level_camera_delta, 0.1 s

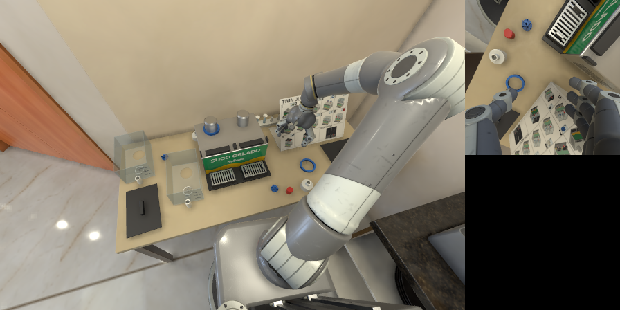R 290 698 590, -2 100 2, -74 -3 67, 97, tips 0 -61 176, 30 58 178, 0 59 178, -30 59 178. Base. Camera 920, 0 82 57, 100 0 0

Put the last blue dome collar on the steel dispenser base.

R543530490500500500499t500500500i500500500m500500500r500500500 B500500500
